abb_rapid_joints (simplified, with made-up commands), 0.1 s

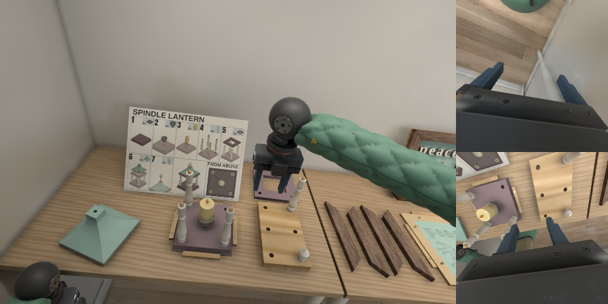R joints 94 82 -86 132 -84 96 -120, 534 -416 1093, 0 0 -100, -16 -99 0, 56. L joints -15 0 -11 130 -4 -115 10, 428 150 678, 0 0 -100, 0 100 0, 110. Torso joints 690. Camera 108 -199 1528, 79 -17 -59, -13 -98 12
T_ROB_R: MoveAbsJ [94.3,81.6,-85.9,132.0,-84.4,95.8,-120.0], v10, fine, tool0;
T_ROB_R: g_MoveTo 56.2;
T_ROB_L: MoveAbsJ [-15.1,-0.3,-11.5,130.0,-3.5,-115.0,9.5], v10, fine, tool0;
T_ROB_L: g_MoveTo 110.0;
Set_torso [690.4];

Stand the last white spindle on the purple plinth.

T_ROB_R: MoveAbsJ [92.5,84.5,-85.5,127.3,-86.3,95.5,-127.7], v400, fine, tool0;
